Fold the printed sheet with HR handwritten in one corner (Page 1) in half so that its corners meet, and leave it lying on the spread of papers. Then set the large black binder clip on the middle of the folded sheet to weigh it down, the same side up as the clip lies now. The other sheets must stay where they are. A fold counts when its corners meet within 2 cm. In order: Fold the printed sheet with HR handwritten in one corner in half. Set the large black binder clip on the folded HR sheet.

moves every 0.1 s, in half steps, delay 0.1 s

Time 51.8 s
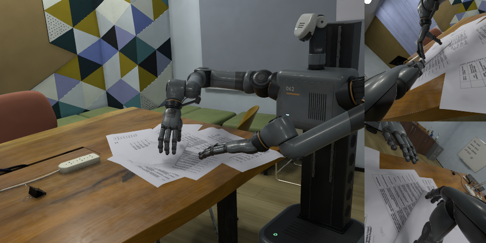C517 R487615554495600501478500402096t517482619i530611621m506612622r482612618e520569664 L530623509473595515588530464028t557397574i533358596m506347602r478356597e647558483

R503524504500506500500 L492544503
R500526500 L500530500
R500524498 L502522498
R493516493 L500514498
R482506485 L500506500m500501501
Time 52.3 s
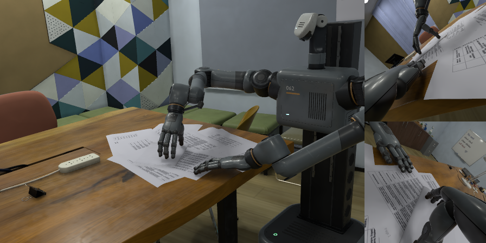C517 R488620555496600501470500404096t517482619i530611621m506612622r482612618e521570665 L527635510472595514588531463029t557397574i533358596m506346601r478356597e643568483

R468500472
R458500462 Lm500502502
R451500457 Lm500503502r500500501
R451500455 Li500500501m500503503
R453500458 Lm500503503
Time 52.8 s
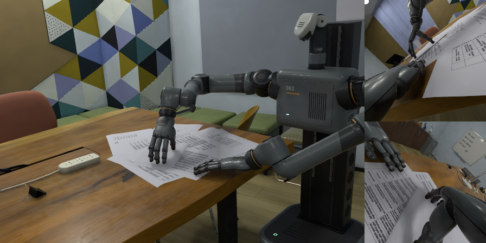C517 R478621546496600501471500404096t517482619i530611621m506612622r482612618e516577654 L527635510472595514587532463029t557397574i533358596m506346599r478355596e643569483

R461500465 Lm500503504
R477500479 Lm500504504r500501501
Lm500504504
Lm500504505r500501501
hold
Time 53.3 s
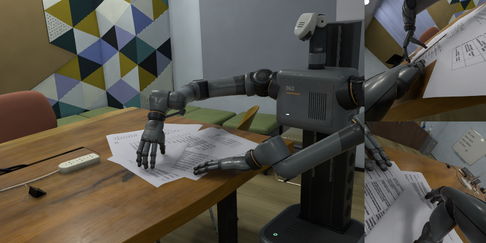C517 R470621538496600502471500404096t517482619i530611621m506612622r482612618e514580644 L527635510471595514587532463029t557397574i533357597m506346600r478356597e643569483

R500496500
R500482502 Lm500504505
R507464505498500498500
R525456519490496499500e508476541
R545458532482494503500e516468570 Lm500505505
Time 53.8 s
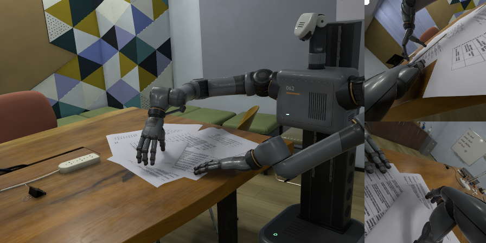C517 R471617539496600501471500404096t517482619i530611621m506612622r482612618e514579645 L527635510471595514587532463029t557397574i533357597m506346601r478356597e643569482

R560468540480492503500e529462589
R571480542480492503500e537458588
R577488543480492501500 L502504500
R577496541482492501500 Lr500500499
R568516538486492500500 Lm500505505
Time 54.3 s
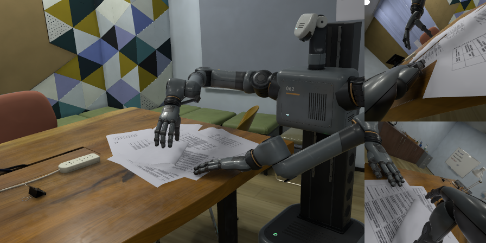C517 R487609549494598482477481405096t517482619i530611621m506612622r482612618e523568667 L527635510471595514587532463028t557397574i533358597m506347601r478356597e643569482

R555534532488494500500 Lm500505506
R531542520
R507538507
R486522504
R473508508
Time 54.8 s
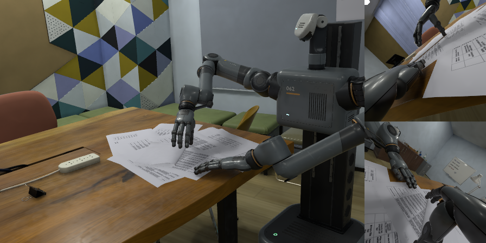C517 R499615556494596473481472406096t517482619i530611621m506612622r482612618e531557676 L527635510471595514587532463028t557397574i533358597m506347601r478356597e643569482

R462500516500502500500
R455498523498506500500
R449498524498506500500
R443498523498506500500
R440498517498506500500
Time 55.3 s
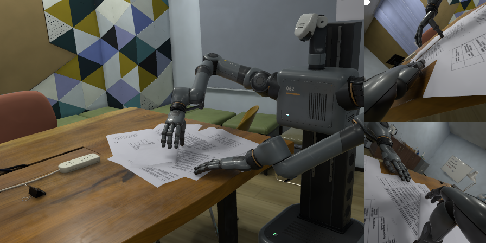C517 R488617561494596472478471407096t517482619i530611621m506612622r482612618e532556676 L527635510471595514587532463028t557397574i533358597m506347601r478356597e643569482

R443498514498508500500
R465500507
Lm500506506
hold
hold
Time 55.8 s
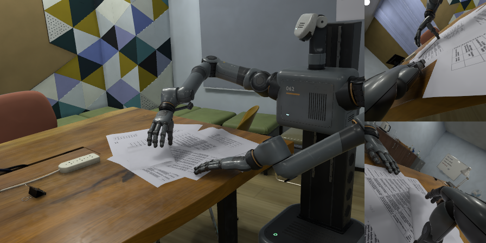C517 R477617564492595471474470408096t517482619i530611621m506612622r482612618e530559676 L527635510471595514587533463028t557397574i533358597m506347601r478356597e644569482

R482498503
R464498503500502500500
R450498501498504500500
R439498499498506502500
R435498495498506500500
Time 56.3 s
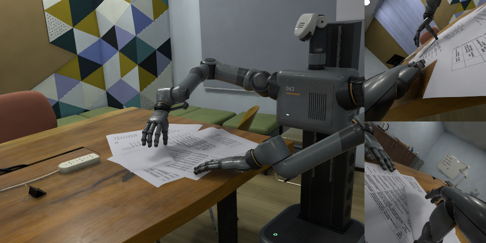C517 R470617564492595471472470409096t517482619i530611621m506612622r482612618e528562674 L527635510471595514587532463028t557397574i533358597m506347601r478356597e643569482

R434500492496506501500
R437500485496508503500
R438498479498508502500
R442498474498508500500e475530457
R443500472496508501500e477524453
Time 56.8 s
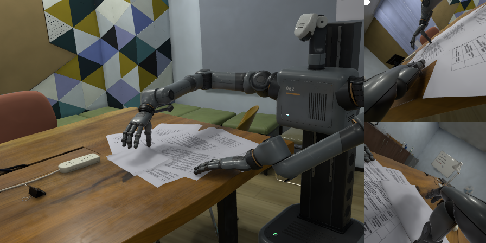C517 R452616560489595469467467411096t517482619i530611621m506612622r482612618e521574666 L527635510471595514587532463028t557397574i533358597m506347601r478356597e643569482

R447500467496506503500
R448500463498506502500 Lm500505506
R451498459498508502500
R457498458496508503500
R468498464496506503500
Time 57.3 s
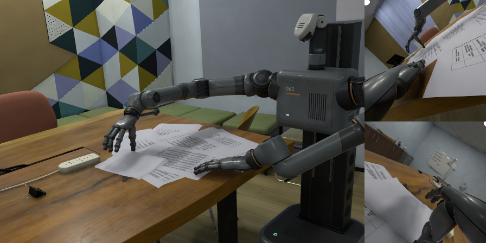C517 R438616550487594468462466414096t517482619i530611621m506612622r482612618e515581650 L527635510471595514587532463028t557397574i533358597m506347601r478356597e643569482

R478500473498504502500
R488500486
hold
Lm500506505
hold
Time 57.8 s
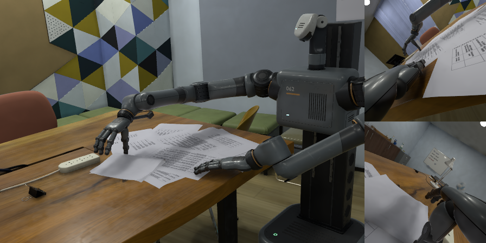C517 R433616544485593467460464416096t517482619i530611621m506612622r482612618e513583642 L527635510471595514587533463028t557397574i533358597m506347601r478356597e644569482

hold
hold
Lm500505506
hold
R505492503
R514478512
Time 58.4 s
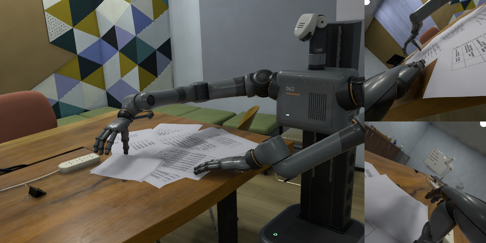C517 R433616544485593467460464416096t517482619i530611621m506612622r482612618e514583642 L527635510471595514587532463028t557397574i533358597m506347601r478356597e643569483

R528470528500504500500
R545470542502510498500
R558478550502518498500
R568490551502524498500
R576498547503526495500 Lm500505506
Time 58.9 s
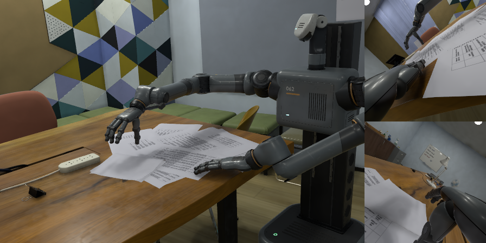C517 R444609555482594470451465420096t517482619i530611621m506612622r482612618e518576658 L527635510471595514587532463028t557397574i533358597m506347601r478356597e643569482

R579502543503526495500
R580502539501526496500
R580500537501524496500 Lm500506506
R571502532501520496500
R556502524502516498500
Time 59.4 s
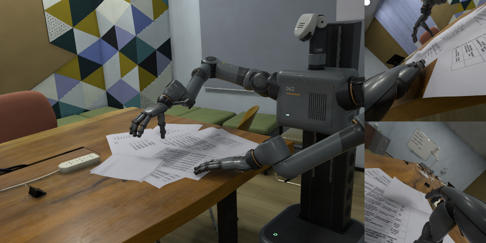C517 R465609567478595476432468434096t517482619i530611621m506612622r482612618e530560676 L527635510471595514587533463028t557397574i533358597m506347602r478356597e644569482

R532502513502510498500
R511500506
R500500502 Lm500505506
hold
hold
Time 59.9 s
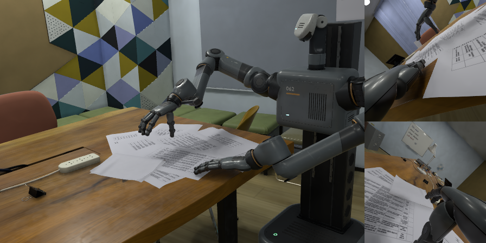C517 R472609570478595478428469438096t517482619i530611621m506612622r482612618e535551678 L527635510471595514587532463028t557397574i533358597m506347601r478356597e643569482

Rt505503501i500502499
Rt534525503i501507496m500507499r500503499
Rt557556492i502519488m500517495r499510496
Rt554584472i503527480m500526491r498519491
Rt516592455m500531483r498521488
Rt483571462m500520487r498517488
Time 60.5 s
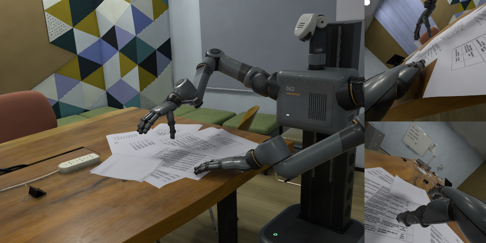C517 R472609570478595478428469438081t575532613i532629610m506630618r480622614e535551678 L527635510471595514587533463028t557397574i533358597m506347602r478356597e644569482

Rt476538479i501505494m500510491r499510492
Rm500505495r499509491 Lm500506505
Rt493504498
R500514500
R498540500502500502500i500501499
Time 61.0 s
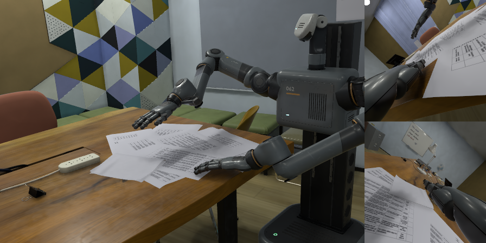C517 R471609570478595478428469438029t561602574i533642597m506653602r478643598e535551678 L527635510471595514587532463028t557397574i533358597m506347601r478356597e643569482

R498558500505500503500
R498564502505500503500 Lm500505506
R498562500505498503500
R498564500
R498558500502500502500
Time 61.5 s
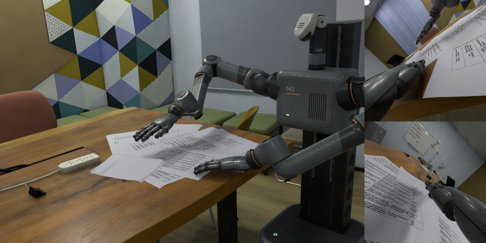C517 R471623571476595481429469437029t558603574i533643596m506653601r478644597e531560677 L527635510471595514587532463028t557397574i533358597m506347601r478356597e643569482

R496550499
R495536491
R492524485
R489512479500498500500
R484502476500496500500e486516486
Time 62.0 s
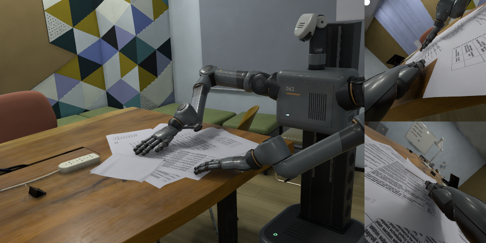C517 R470634569475595482429469436029t558603574i533643596m506653602r478644597e528571676 L527635510471595514587532463028t557397574i533358597m506347601r478356597e644569482

R481500468500494500500 Lm500505506
R474500457500492500500
R468502448500492500500
R467500442498490500500
R467502440498490500500 L496506501
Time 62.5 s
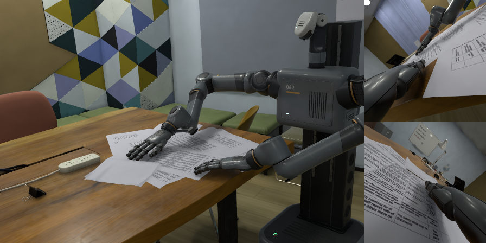C517 R464635558476595481433470432029t558603574i533643596m506653602r478644597e523579668 L527635510471595514587533463028t557397574i533358597m506347602r478356597e643569482

R467502438500490500500 L492504501499504496500
R468500436500490500500 L488504502499506496500m500505505
R471500438498490500500 L484504504499506496500
R473500437498490500500 L482504505499508496500
R472502435498490500500 L481506507499510496500
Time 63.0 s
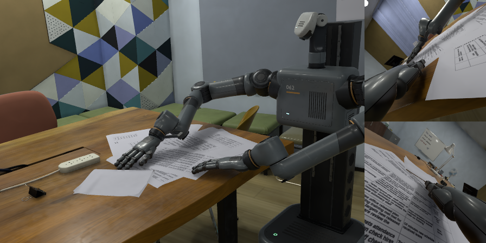C517 R456635541479595478441470425029t558603574i533643596m506653602r478644597e517586652 L525635510471595515586533461028t557397574i533358597m506348602r478356597e641570483

R475500437500490500500 L481506507499508496500
R477500441500490500500 L482506505499508496500m500504504
R480498446498490502500 L484504504
R485500456498492502500 L486504504499506496500
R490500471 L490504503
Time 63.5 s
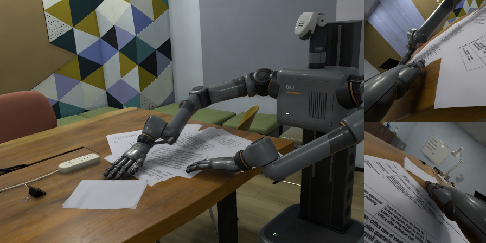C517 R450635523481595476449470420029t558603574i533643596m506653601r478644597e514588634 L520635512473595518583532455028t557397574i533358597m506347602r478356597e635572485

hold
R498500498
hold
Lm500503504
hold
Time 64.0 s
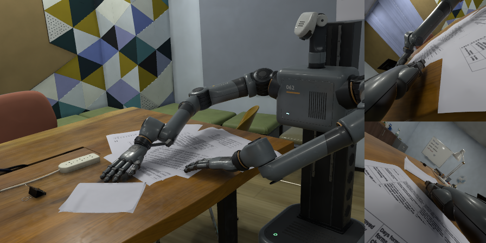C517 R449635520481595475450469419029t558603574i533643596m506653601r478644597e514588630 L519635512473595518582532453028t557397574i533358597m506347601r478356597e634572486

hold
R500502500
Lm500504505
hold
hold
Lm500505505
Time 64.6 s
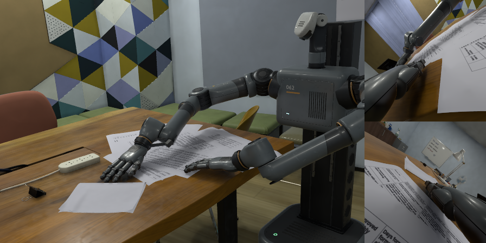C517 R449636520481595475450469419029t558603574i533643596m506653601r478644597e514588630 L519635512473595518582532453028t557397574i533358597m506346601r478356597e634572486

L504504497m500505504
L509504495
L511494492
R500500500 L507478495498500498500
R501492504 L507452495498498498500
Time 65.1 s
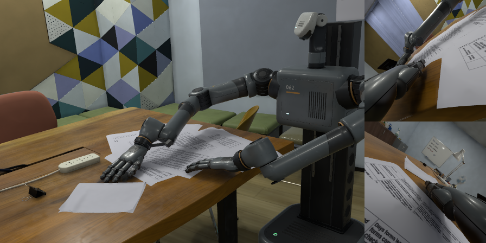C517 R449636520481595475450469419029t558603574i533643596m506653601r478644597e514588630 L520634511474595518582532453028t557397574i533358597m506348602r478356597e635571485

R501478508 L513422490500494498500m500499499
R506460511 L526406486500492500500m500497498
R512442514500502500500 L540408482500490500500m500497497
R519438507500510498500 L552418480500488500500m500498498
R529444494498522498500 L562424479500488500500
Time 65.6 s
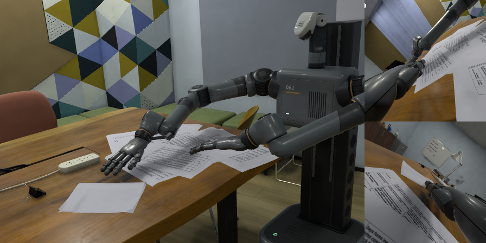C517 R450628522480595475450469419029t558603574i533643596m506653601r478644597e513585634 L526614508473595516585531458027t557397574i533358597m506348603r478356596e643556484

R541456478496528499500 L571432475502488498500m500499499
R548464467496526499500 L577440473502488498500
R550474458496522499500 L581448474500490498500
R552480454498518500500 L585456473500492498500
R554486452498516500500e502504455 L589462471500492500500
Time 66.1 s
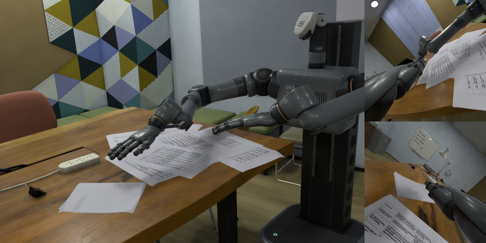C517 R460616516477594477433467434029t558603574i533643596m506653601r478644597e513586631 L545596501471595512590531469028t557397574i533358597m506347601r478356596e666543486

R552490452498516500500 L593468470500492500500
R551492450500514500500 L595474470502492498500
R551494450500512498500 L595480470502492498500
R544498455498512498500 L585486473500492498500
R534500467498508500500 L566490480500494498500
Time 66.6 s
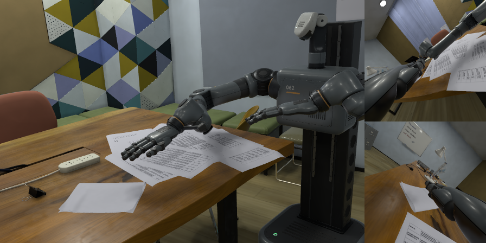C517 R475613502474594479424466445029t558603574i533643596m506653601r478644597e515588617 L570588493470595510592532476028t557397574i533358597m506347601r478356596e693544493

R521500481500504500500 L541496488
R509500491 L515500494
hold
hold
R500500502
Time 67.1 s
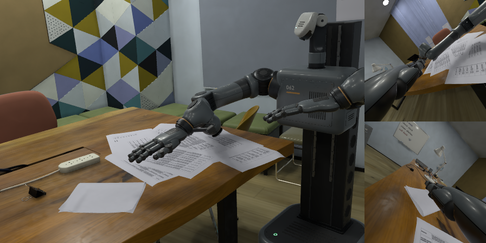C517 R480612497473594479421466449029t558603574i533643596m506653601r478644597e516589611 L580586490470595509593531479028t557397574i533358597m506347601r478356596e701547497

Re496488503
Re492468503
R498498500e490456503
Re491450505
R500498500e494458503
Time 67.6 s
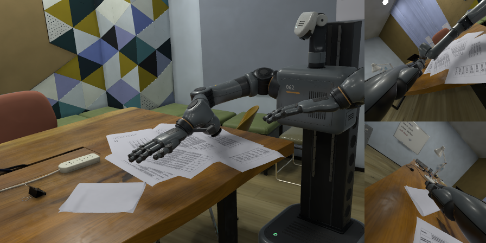C517 R480613498473594480421466448029t558603574i533643596m506653601r478644597e515583612 L580586490470595509593531479028t557397574i533358597m506347601r478356596e701546497

Re498478502
L500500502
hold
hold
hold
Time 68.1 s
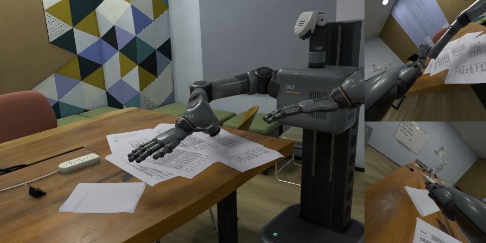C517 R480613497473594480421466448029t558603574i533643596m506653601r478644597e514577613 L580587490470595509593531479028t557397574i533358597m506347601r478356596e701546497

R500504500e500502500 L500504500e500506500
R500516500e500514500 L500516500e500518500
R500532500e500530500 L500532500e500530500
R500546500e500540500 L500546500e500536500
R500546500e500542500 L500546500e500538500
R500540500e500540500 L500538500e500538500
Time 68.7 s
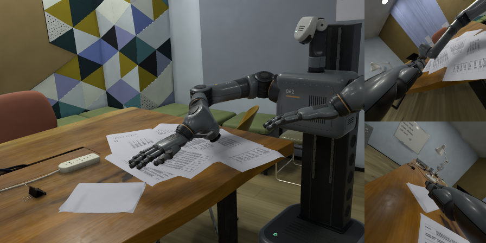C517 R480619498473594480421466448029t558603574i533643596m506653601r478644597e514583613 L580593490470595509593531479028t557397574i533358597m506347601r478356596e701552497

R500534500e500536500 L500534500e500538500
R500536500e500538500 L500538500e500538500
R500532500e500536500 L500534500e500538500
R500520500e500526500 L500518500e500532502
hold
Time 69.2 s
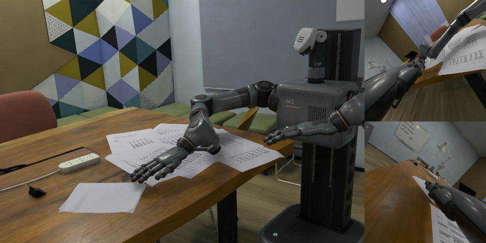C517 R480630497473594480421466448029t558603574i533643596m506653601r478644597e514594613 L580604490470595509593531479028t557397574i533358597m506347601r478356596e701562497

hold
hold
hold
R500504500
R500516500498502502500
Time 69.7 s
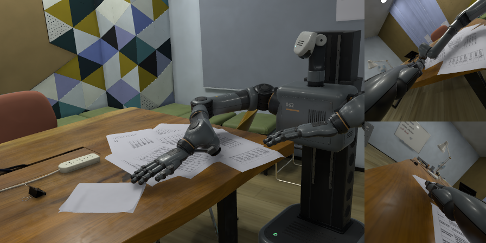C517 R480630497473594480421466448029t558603574i533643596m506653601r478644597e514595613 L580604490470595509593531479028t557397574i533358597m506347601r478356596e701564497

R500528500
R498532500
R500526500
R500520500
R500516500
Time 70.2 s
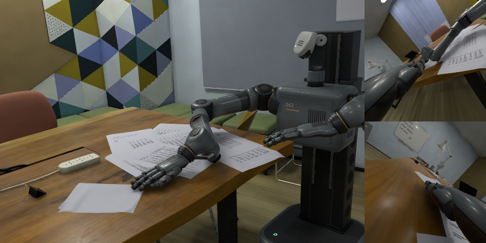C517 R480636497472594479421465449029t558603574i533643596m506653601r478645597e515598613 L580604490470595509593531479028t557397574i533358597m506347601r478356596e701564497

R500514500
Rr500498503
Ri500499501m500497504r500497503
Ri500499502m500496504r500497504
Rm500496505r500496504
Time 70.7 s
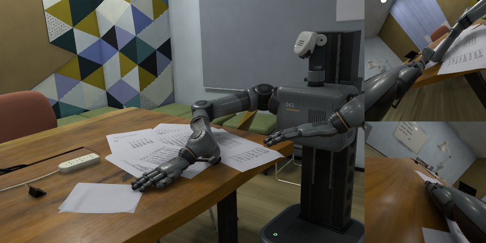C517 R480637497471593478422463450030t558603574i533644595m506655599r478646595e515599613 L580604490470595509593531479028t557397574i533358597m506347601r478356596e701564497

Ri500498502m500495505
Ri500499500r501496505
Ri500499500m500495505r501496505
Ri500499501
Ri500499502m500495506r501495505
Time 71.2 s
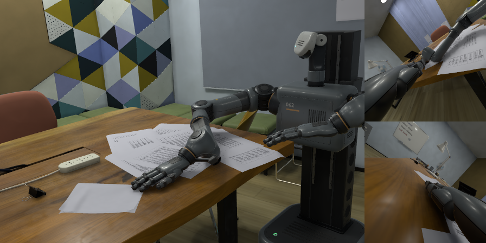C517 R480637497470593478422463450029t558603574i533643596m506654600r478645596e515599613 L580604490470595509593531479028t557397574i533358597m506347601r478356596e701564497

Ri500499501
R500512502i500499501
hold
Rm500495506
Rr501495505
hold
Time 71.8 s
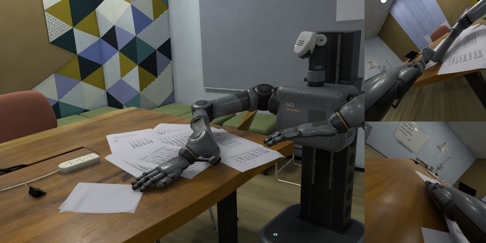C517 R480637497470593478422463449029t558603574i533642596m506654600r478645596e515599613 L580604490470595509593531479028t557397574i533358597m506347601r478356596e701564497

R498514500m500494506
R498516500r501495505
R494516499
R488516498503498493500i500501500r501496506
R479516493503494493500
R468516491503492493500
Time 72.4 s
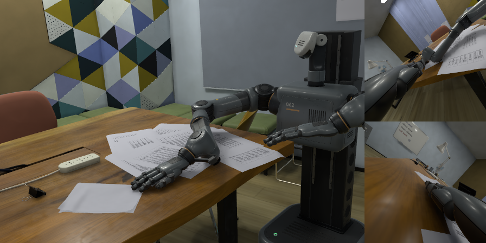C517 R479637497469593478423462449028t558603574i533643597m506653601r478644597e515599613 L580604490470595509593531479028t557397574i533358597m506347601r478356596e701564497

R458514488503492492500r500496504
R450514487503490492500m500494506r501495505e504492487
R445514486503488493500r500496504e506492483
R444516488503488492500e505492477
R444518490503488492500m500496505
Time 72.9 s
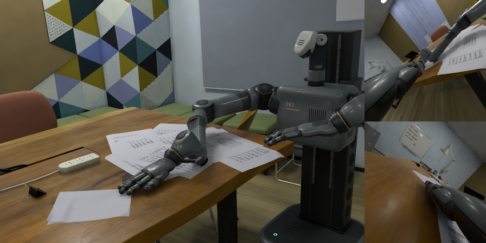C517 R469637494471593476427462443028t558603574i533643597m506652602r478643599e516598610 L580604490470595509593531479028t557397574i533358597m506347601r478356596e701564497

R444518490501490492500m500497504
R444518492501490492500r500498502
R445516494503490493500r500498501
R453516495503492493500m500497503r500498501
R463516497503494493500r500498500
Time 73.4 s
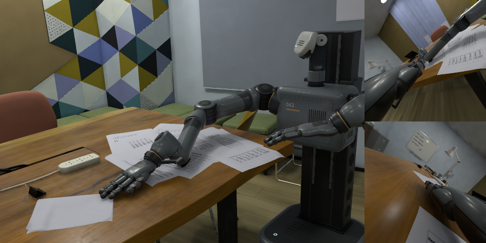C517 R454637490474593473435462434028t558603574i533643597m506652603r478643599e518597603 L580604490470595509593531479028t557397574i533358597m506347601r478356596e701564497

R474516500503496493500m500498503r500499499
R480514501r500502496
R488512502503500493500m500497504r500499499
R496510503m500497503
Ri500499500
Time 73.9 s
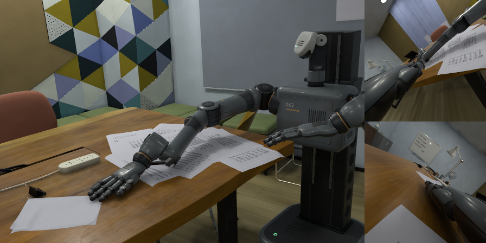C517 R447638489476593472437463431030t558603574i533643596m506654600r478645595e521597597 L580604490470595509593531479028t557397574i533358597m506347601r478356596e701564497

Rm500497503r500500501
Rm500498502
Rr500500501
Rm500498501r500500502
R495512505503498495500m500498501
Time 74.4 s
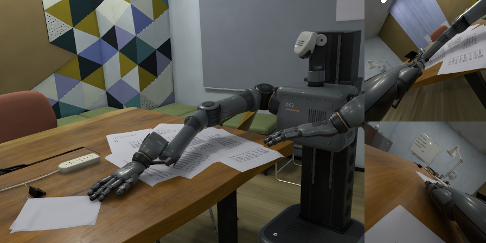C517 R447637489476593472437463431029t558603574i533642596m506654601r478644596e521597597 L580604490470595509593531479028t557397574i533358597m506347601r478356596e701564497

R487512508m500498500r500499502
R480510515503496495500m500499499
R477510522501494496500m500499499
R476508528501496496500i500500501m500497501r500497503
R480508529503498495500m500496504
